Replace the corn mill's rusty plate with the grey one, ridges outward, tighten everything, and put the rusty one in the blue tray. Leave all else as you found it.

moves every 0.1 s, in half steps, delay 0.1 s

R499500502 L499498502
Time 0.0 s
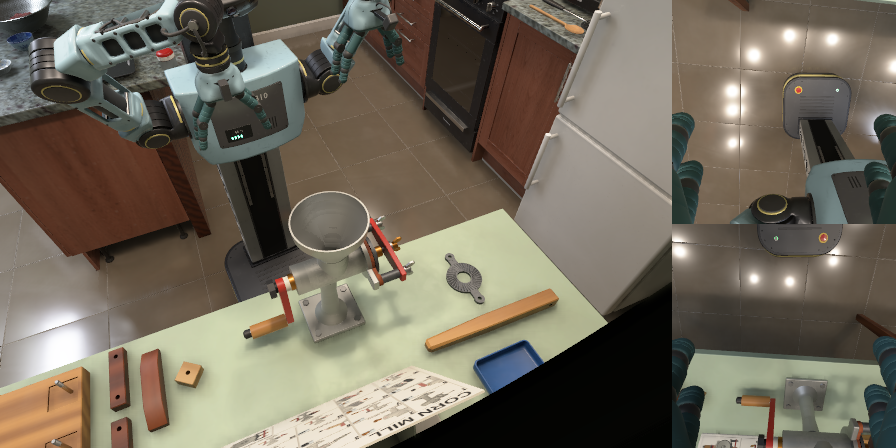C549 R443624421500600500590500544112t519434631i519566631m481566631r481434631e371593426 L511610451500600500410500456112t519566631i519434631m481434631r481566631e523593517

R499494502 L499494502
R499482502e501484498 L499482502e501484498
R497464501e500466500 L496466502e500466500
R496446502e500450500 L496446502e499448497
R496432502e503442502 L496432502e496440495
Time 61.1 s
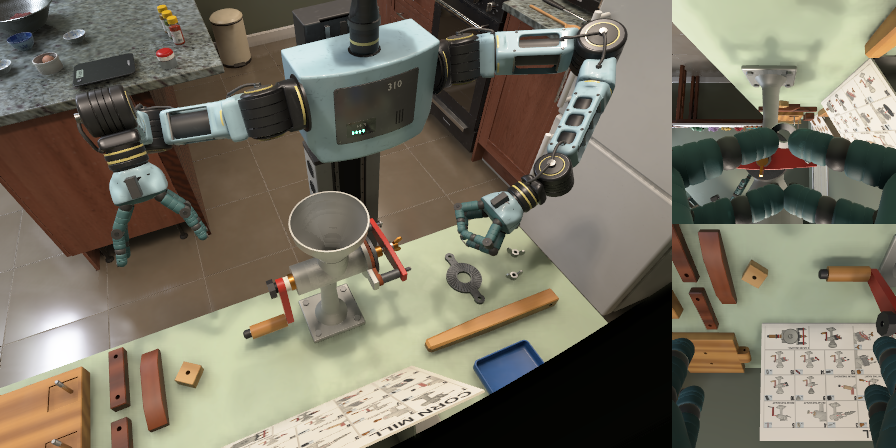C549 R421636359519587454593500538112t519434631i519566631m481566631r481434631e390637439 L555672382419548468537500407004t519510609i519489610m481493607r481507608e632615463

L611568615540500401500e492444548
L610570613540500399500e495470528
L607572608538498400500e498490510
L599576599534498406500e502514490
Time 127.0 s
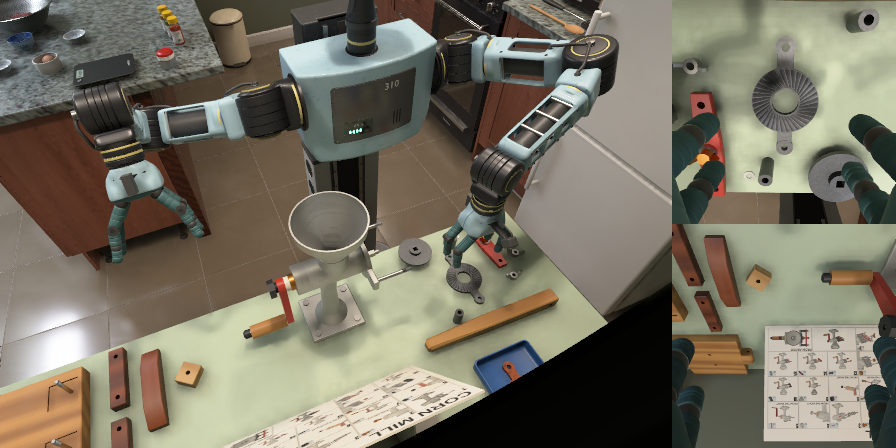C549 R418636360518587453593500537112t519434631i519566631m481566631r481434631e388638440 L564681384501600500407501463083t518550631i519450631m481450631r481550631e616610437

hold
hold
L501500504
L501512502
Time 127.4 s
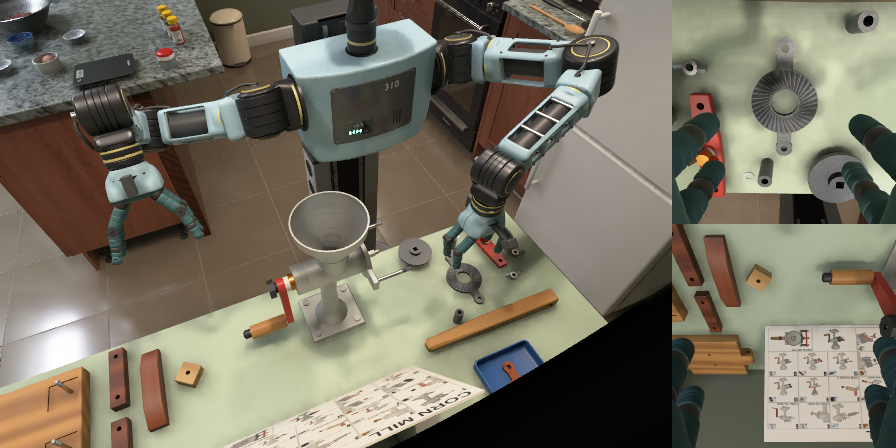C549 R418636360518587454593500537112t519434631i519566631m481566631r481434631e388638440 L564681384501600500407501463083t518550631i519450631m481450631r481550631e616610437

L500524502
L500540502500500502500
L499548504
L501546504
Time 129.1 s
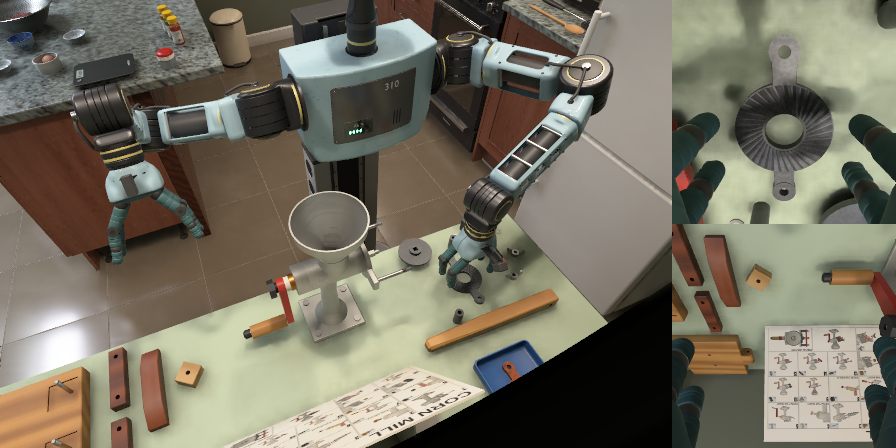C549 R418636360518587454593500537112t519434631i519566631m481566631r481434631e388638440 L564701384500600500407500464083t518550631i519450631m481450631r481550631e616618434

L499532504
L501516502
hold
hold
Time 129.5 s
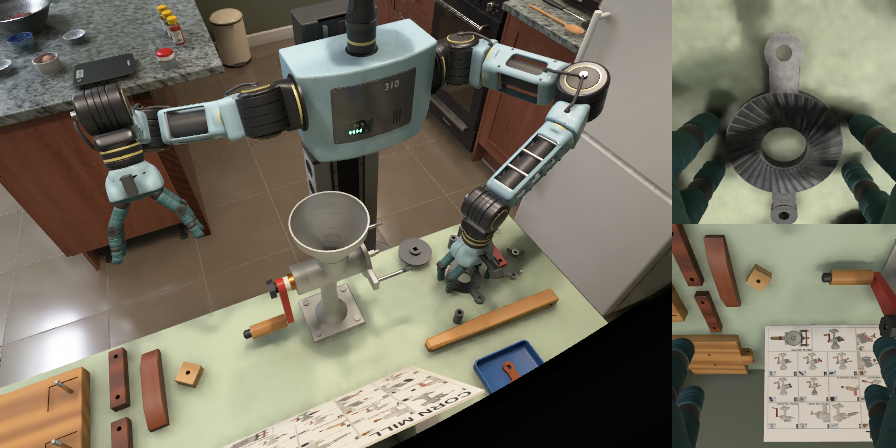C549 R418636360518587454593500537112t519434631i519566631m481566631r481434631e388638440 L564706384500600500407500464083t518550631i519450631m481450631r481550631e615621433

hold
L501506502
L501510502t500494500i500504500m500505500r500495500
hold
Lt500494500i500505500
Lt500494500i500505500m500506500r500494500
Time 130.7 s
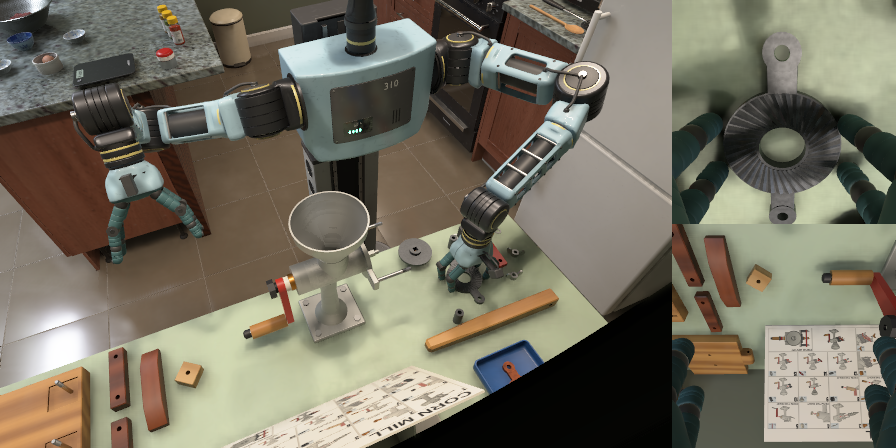C549 R418636360519587454593500537112t519434631i519566631m481566631r481434631e388638440 L564706384500600499407500464073t518542631i519452631m481453631r481545631e615622433

Lt500495500i500499500
Lt500499500
Lt500498500i500503500m500504500r500496500
Lt500494500i500509500m500511500r500490500
Lt500489499i500516500m500517500r500483499
Li500516500m500517500r500483499
Lt500487499i500516499m500518499r500484499
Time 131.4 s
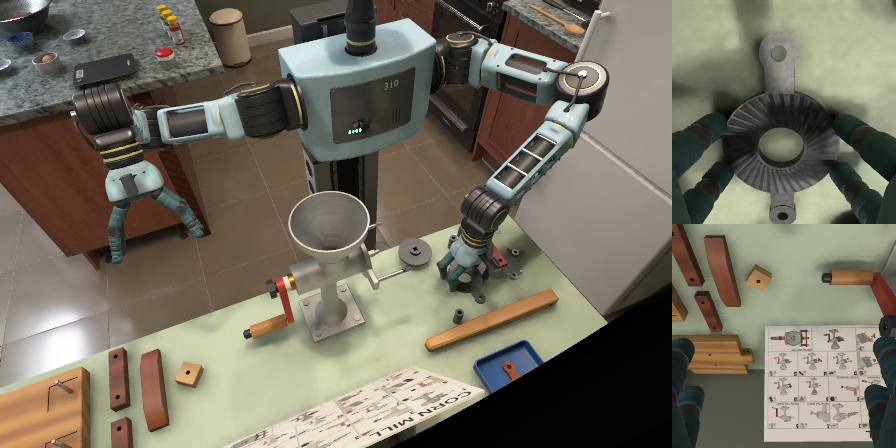C549 R418636360519587454593500537112t519434631i519566631m481566631r481434631e388638440 L564706384500600499407500464067t519539631i519456631m481457631r481540631e615622433

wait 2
L503506503
L503500503
L503484503
L501464502
L499436504497500505500e510464517
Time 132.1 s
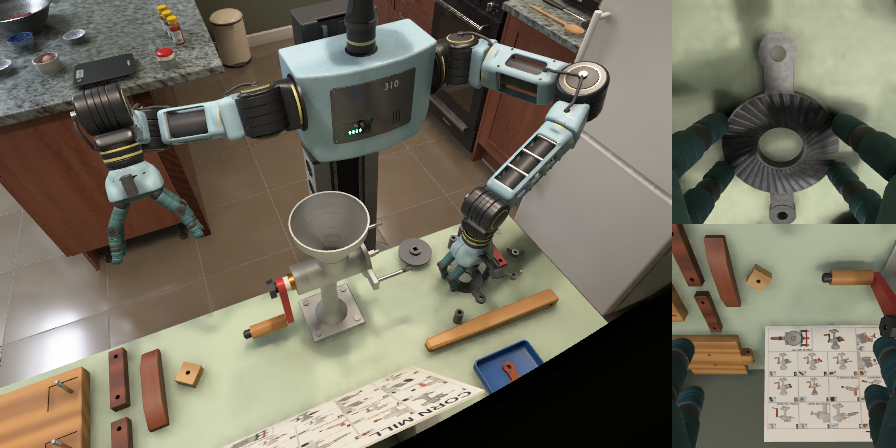C549 R418636360518587454593500537112t519434631i519566631m481566631r481434631e388638440 L564705384500600500407500464065t519538631i519457631m481457631r481539631e615622433

L493414504495500513500e521464530
L480404505486500534500e539474553
L470406505478500554500
L460412505471500577500
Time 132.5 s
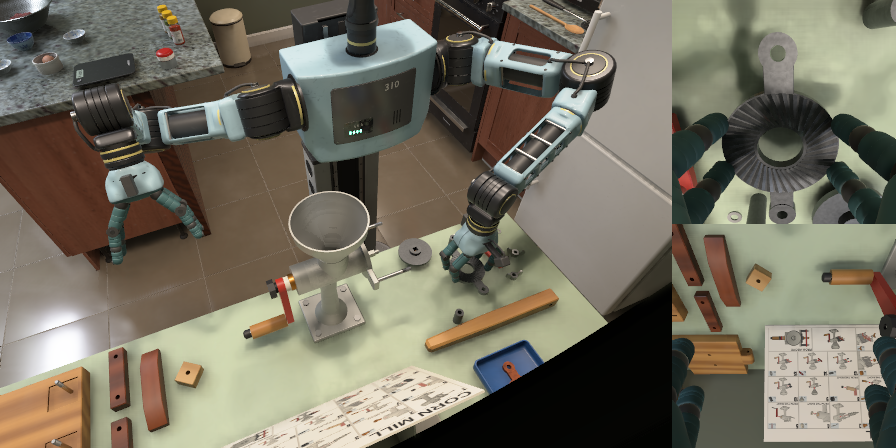C549 R418636360519587454593500537112t519434631i519566631m481566631r481434631e388638440 L563695384494600497407493464065t519538631i519457631m481457631r481539631e618617437

L452418505465500592500
L448422504461498602500
L444424503458498605500
L440430502457498607500
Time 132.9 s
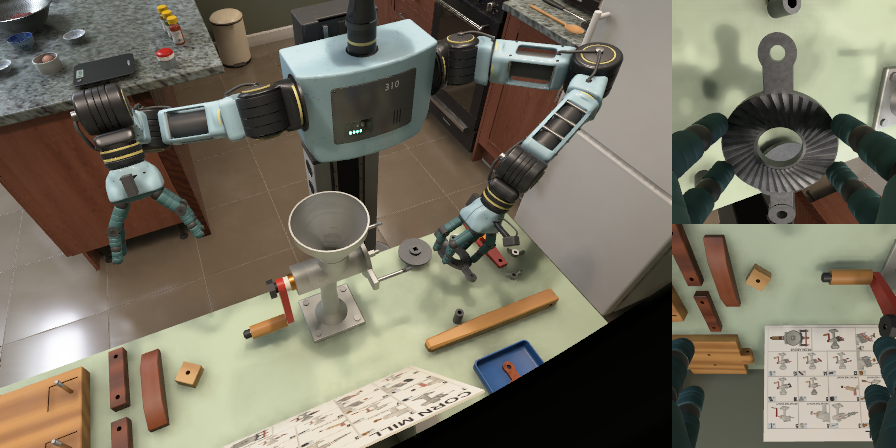C549 R419636360519587454593500537112t519434631i519566631m481566631r481434631e388638440 L554682384452586482420449469065t519538631i519456631m481457631r481538631e628622453

L436438499457498607500
L432452494460496603500
L431464489462496598500
L430478483468494581500
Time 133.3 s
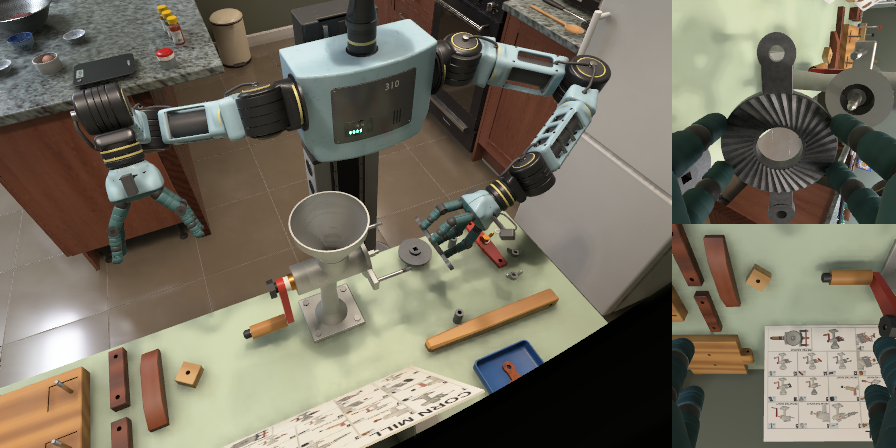C549 R418636360519587454593500537112t519434631i519566631m481566631r481434631e388638440 L543671384415542468461409485065t519537631i519456631m481457631r481538631e632637465

L431486481477494562500
L439492481484494539500
L450496486
L469496492496498509500
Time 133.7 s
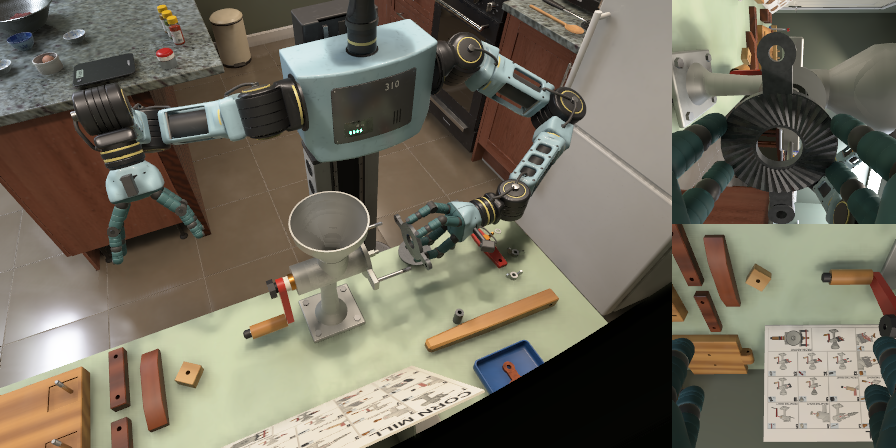C549 R419636360518587454593500537112t519434631i519566631m481566631r481434631e388638440 L532667381407504463496400499065t519537631i519456631m481457631r481538631e626656464

L484498496
hold
hold
hold
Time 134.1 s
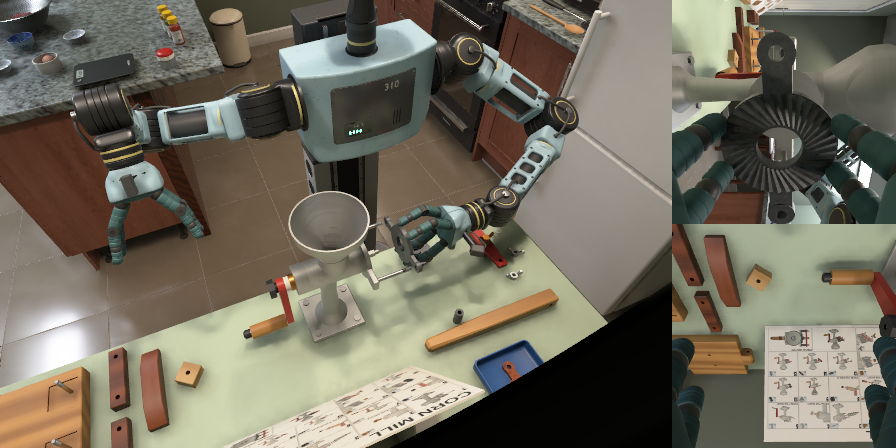C549 R418636360518587454593500537112t519434631i519566631m481566631r481434631e388638440 L528667379407500462500400500065t519537631i519456631m481457631r481538631e623660462

hold
L497496503498502500500
L493494502498504500500
L489494501
L487494501498504501500
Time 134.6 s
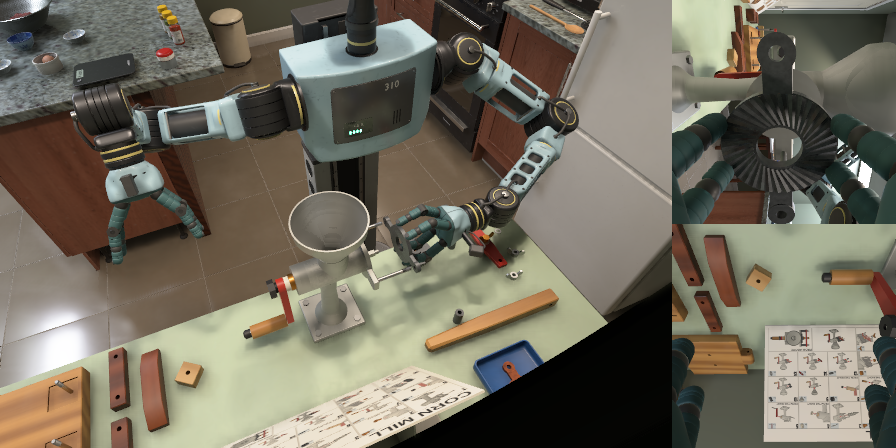C549 R418636360518587454593500537112t519434631i519566631m481566631r481434631e388638440 L527666379407500463500400501065t519537631i519456631m481457631r481538631e623660462

L488496499e497498487
L490496500
L490498500
L490498498
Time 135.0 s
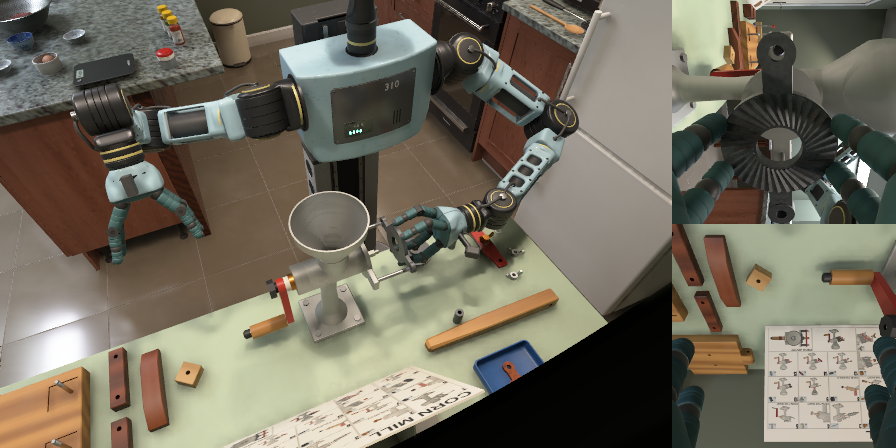C549 R418636360518587454593500537112t519434631i519566631m481566631r481434631e388638440 L525666379407499464500400502065t519537631i519456631m481457631r481538631e622660460

L490498498
hold
L500498502
Lt500490499i500517500r500488499
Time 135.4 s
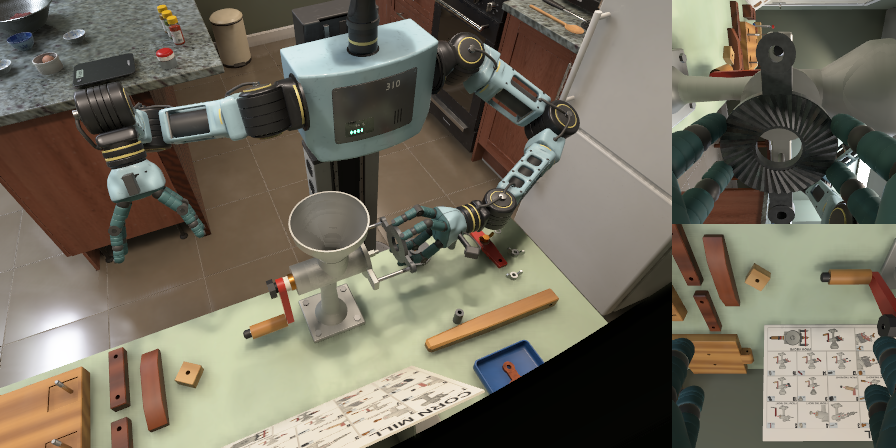C549 R419636360518587453593500537112t519434631i519566631m481566631r481434631e388638440 L525666379407499464501400502065t519537631i519456631m481456631r481538631e622659459

hold
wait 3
L496498499
L495498497
L495496497
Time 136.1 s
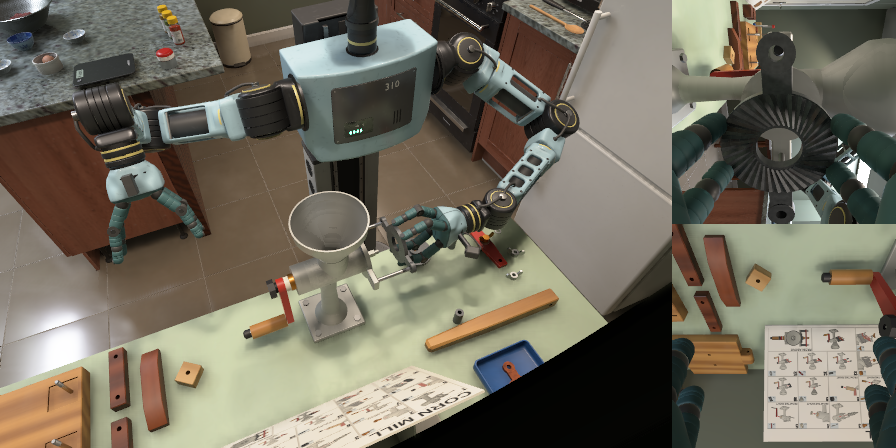C549 R419636360518587454593500537112t519434631i519566631m481566631r481434631e388638440 L525666379407499464500400502065t519537631i519456631m481456631r481538631e622659459

L494496499
L497496503
L500496508
L500498508
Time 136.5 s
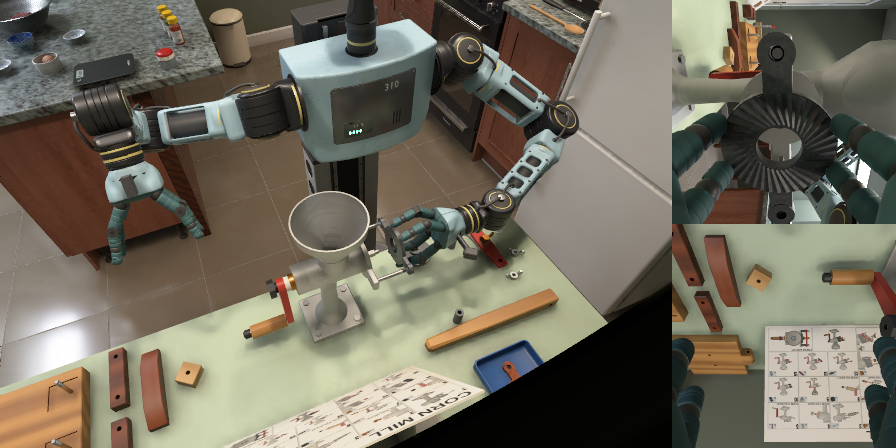C549 R418636360518587454593500537112t519434631i519566631m481566631r481434631e388638440 L524666378407499464500400502065t519537631i519456631m481456631r481538631e622659459

L500500508500500500500
L499502506
hold
L501502504i501517499m501519498r501488498
L501502502
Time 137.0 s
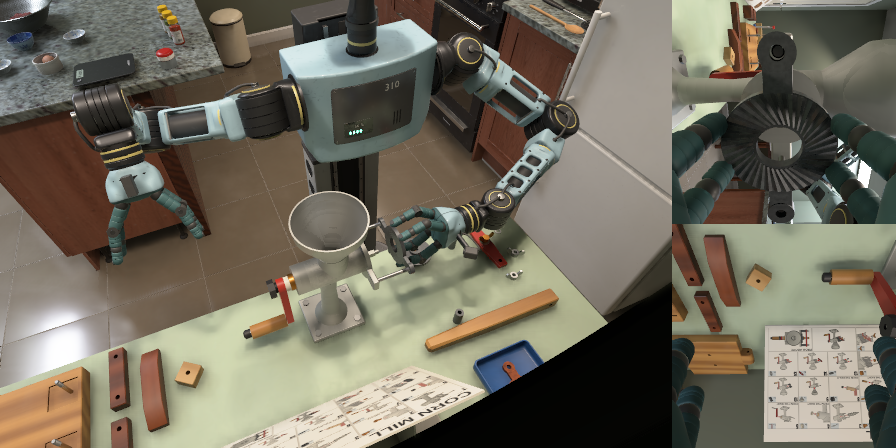C549 R418636360518587454593500537112t519434631i519566631m481566631r481434631e388638440 L524666378407499464500400502065t519537631i519456631m481457631r481538631e622659459

L502500500
L502498500
L501498502
L501498504i501516499m501517499r501487499
hold
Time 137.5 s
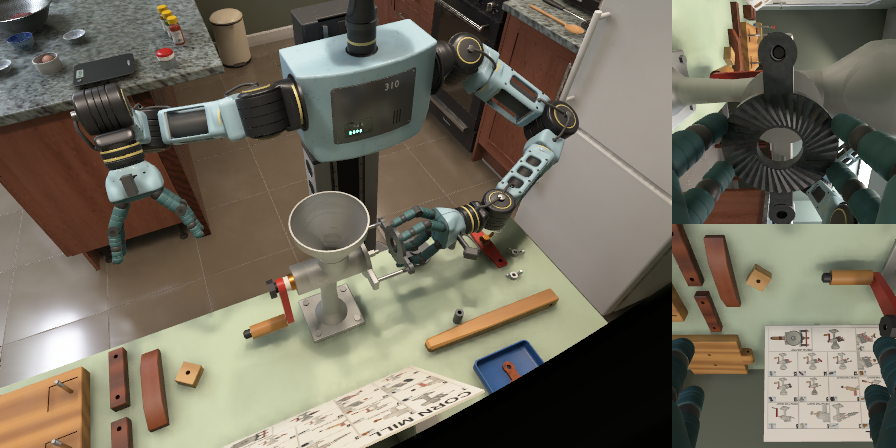C549 R418636360518587454593500537112t519434631i519566631m481566631r481434631e388638440 L524666378407499464500400502065t519538631i519456631m481457631r481538631e622660459

hold
hold
L499498504i501516499m501518499r501487499
L496498501
L494498499
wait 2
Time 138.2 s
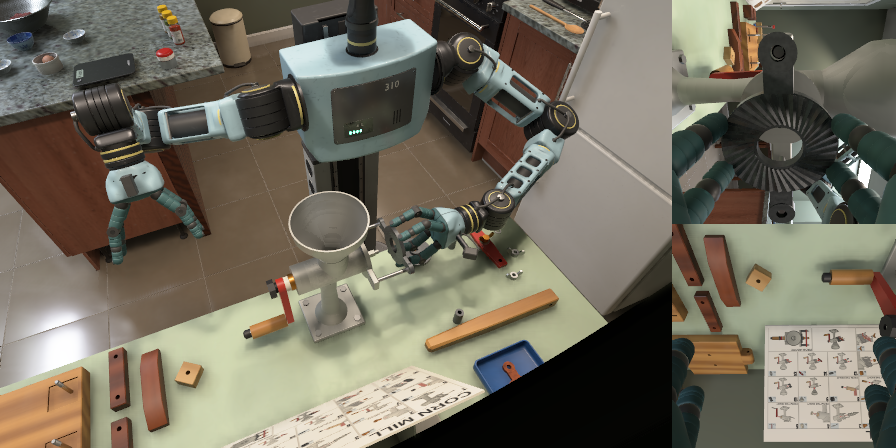C549 R418636360518587454593500537112t519434631i519566631m481566631r481434631e388638440 L524666378407499464500400502065t519538631i519456631m481457631r481538631e622660458

hold
hold
L490498500
L477498494
L456498485t499489499i501516499m501518499r501487499
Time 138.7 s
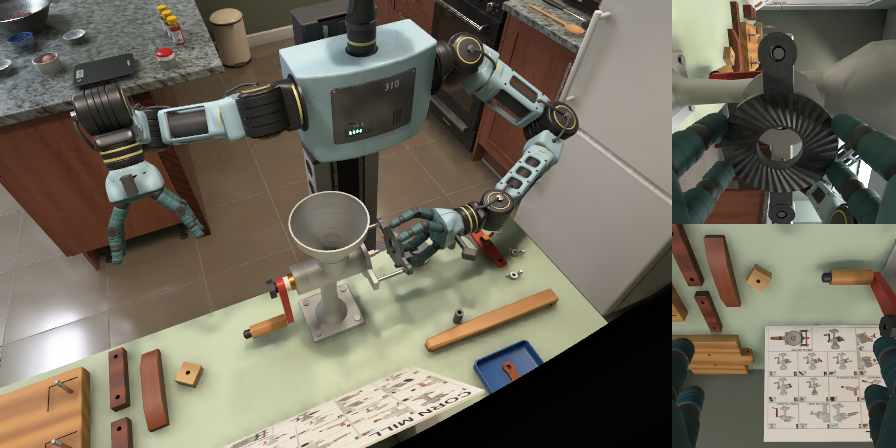C549 R418636360518587454593500537112t519434631i519566631m481566631r481434631e388638440 L523666378407499464500400502065t519538631i519456631m481457631r481538631e621660458

L441498479i501516500m501518499r501487499
L433498477500498500500i501516499m501518499r501487499
L437498478i501516499m501518499r501487499
L450498484i501516499m501519498r501487498
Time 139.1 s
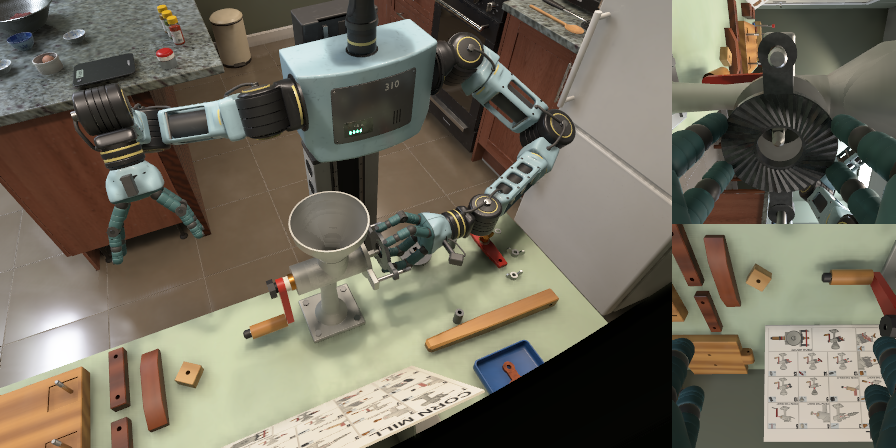C549 R418636360518587454593500537112t519434631i519566631m481566631r481434631e388638440 L515666375407499464500400502065t518538631i519456631m481457631r481538631e617661452

L467500490t500492499i501512500m501514499r501490499
L483500496t500497500i500504500m500505500r500497500
L492498500499500498500t500501500i500499500m500499500r500501500
Lt500503500i500497500m500497500r500503500
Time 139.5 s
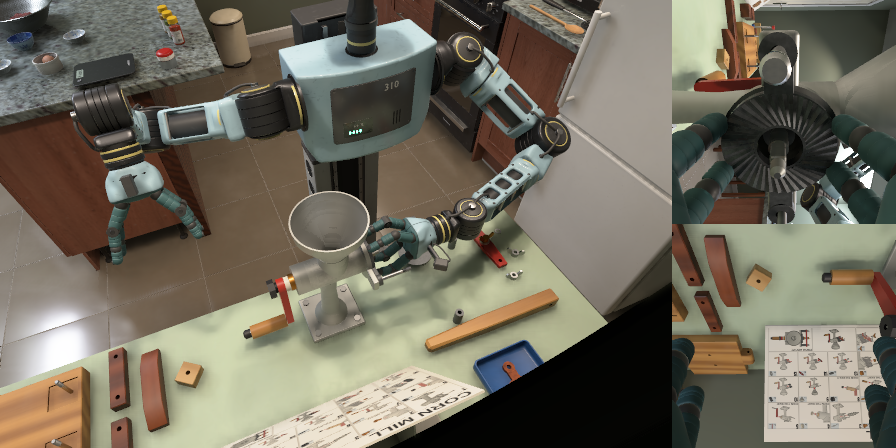C549 R418636360518587454593500537112t519434631i519566631m481566631r481434631e388638440 L509666372407499464500400502066t518538631i519456631m481456631r481539631e614662447

Lt500505500i500495500m500495500r500505500
L498500501500500500500t500511500i500491500m500491500r500510500
L501500502t500509500m500495500r500508500
Lt500505500i500498500m500499500
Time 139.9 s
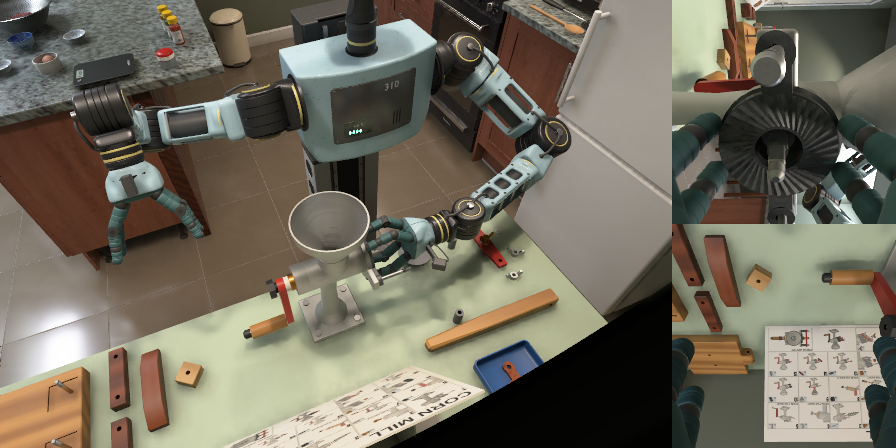C549 R418636360519587454593500537112t519434631i519566631m481566631r481434631e388638440 L508666372407500464499400502078t518545631i519450631m481451631r481544631e614661446

Li500503500m500502500
Li500504500
hold
hold
L515498508
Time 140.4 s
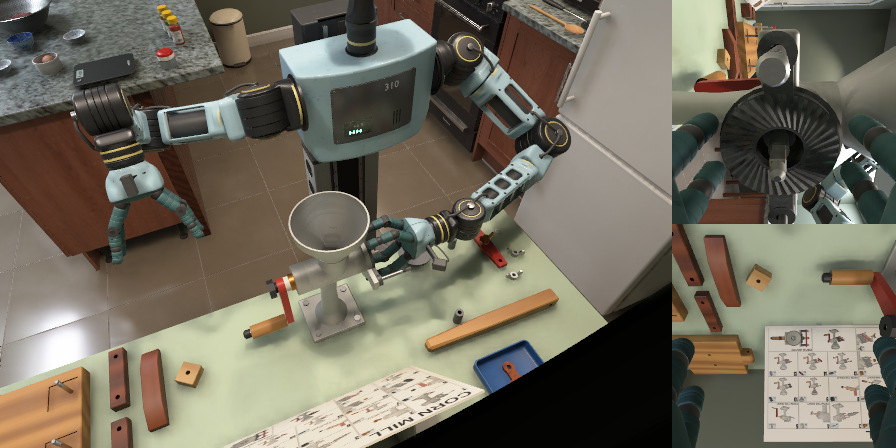C549 R418636360518587454593500537112t519434631i519566631m481566631r481434631e388638440 L508666372407500464499400502083t518550631i519450631m481450631r481549631e614662446

L530498513
L552498523
L570498532
L584500535
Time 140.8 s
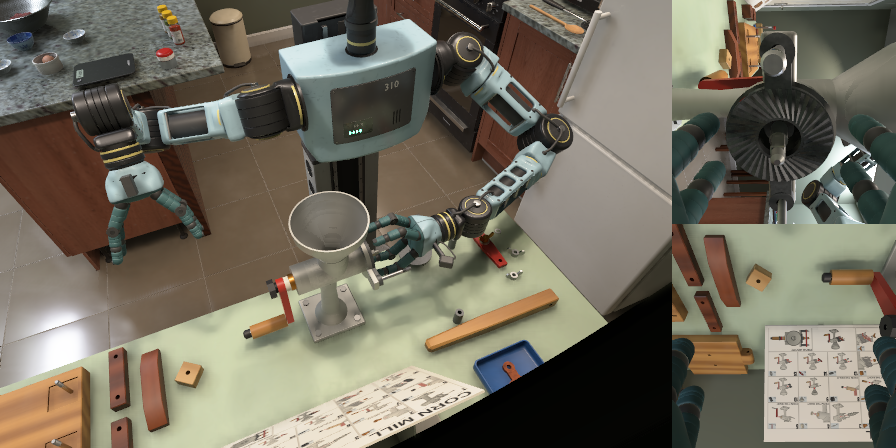C549 R418636360519587454593500537112t519434631i519566631m481566631r481434631e388638440 L513666374407500464499400502083t518550631i519450631m481450631r481549631e616661449

L589500540501500496500
L584504543506502483500
L577508546512502466500i500499500r500501500
L562514550524502442500
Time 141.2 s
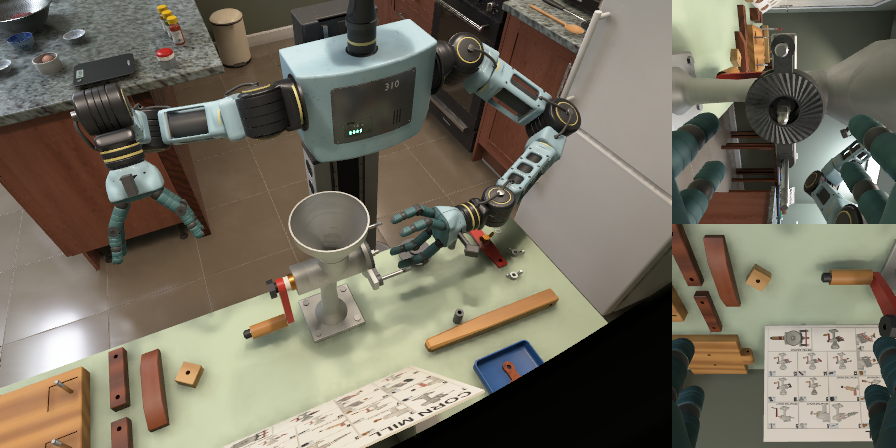C549 R419636360519587454593500537112t519434631i519566631m481566631r481434631e388638440 L526666380407505463495400501083t518550631i519450631m481450631r481549631e623658459

L549522553532502421500
Re500498500 L535528552537500406500e522308468
L527536550542498397500m500499500
L522542546543496391500
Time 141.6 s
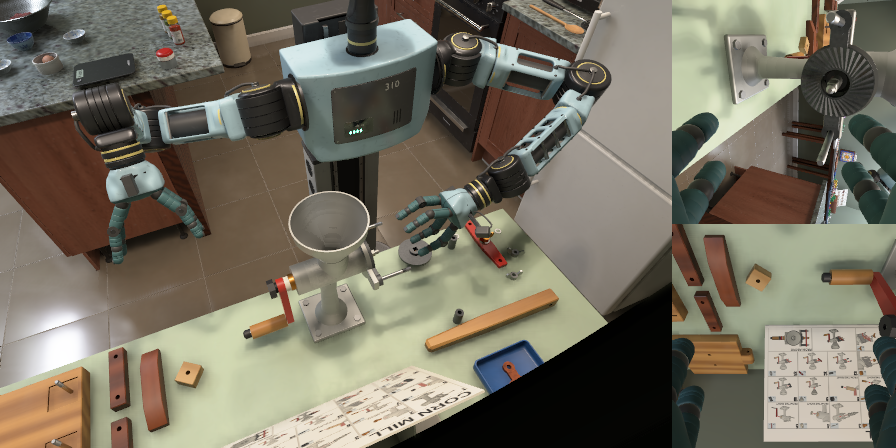C549 R419636360518587454593500537112t519434631i519566631m481566631r481434631e388638440 L532670387413539468463408488084t518550631i519450631m481451631r481550631e631635460

L518546544542496387500
L517548541540494386500
L515550541538494388500e368376375
L511554538535496401500e358408383
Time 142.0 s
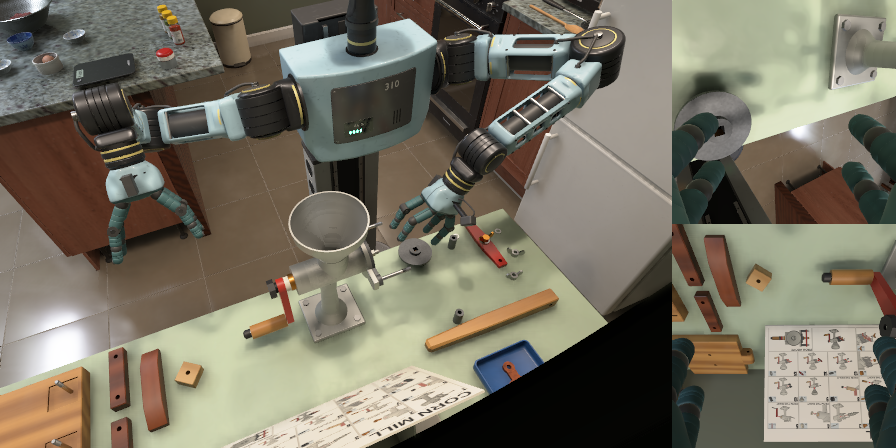C549 R419636360518587454593500537112t519434631i519566631m481566631r481434631e388638440 L535678394449584482421446471084t518550631i519450631m481450631r481550631e623611447

L506556532529496416500
L504552524518498443500
L504544516511500466500
L504530509
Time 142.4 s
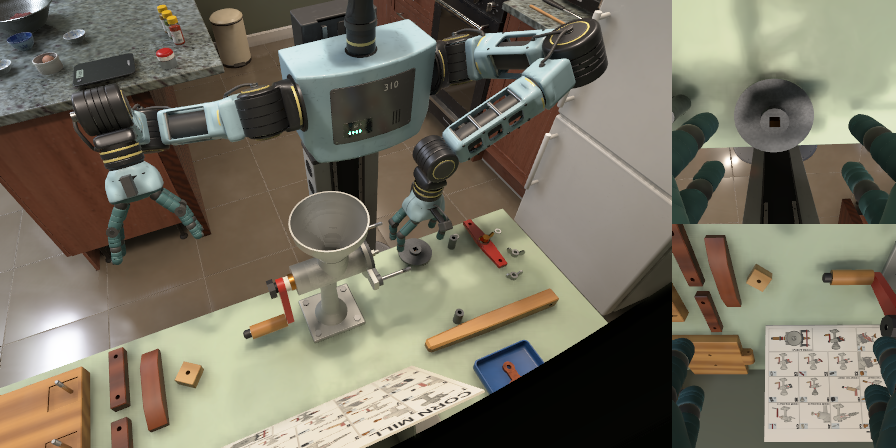C549 R418636360518587454593500537112t519434631i519566631m481566631r481434631e388638440 L537688400496600498407495463084t518550631i519450631m481450631r481550631e604599430

hold
hold
hold
hold
